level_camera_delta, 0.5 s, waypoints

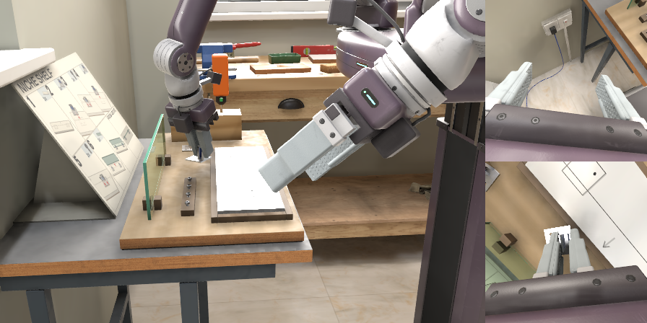R -92 330 993, 17 93 33, 88 0 -47, 15. L 54 174 456, -69 69 19, 47 24 85, 94. Base. Camera 1190, 0 34 94, 100 1 0

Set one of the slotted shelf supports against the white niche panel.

R522496521497582504485 L500500500
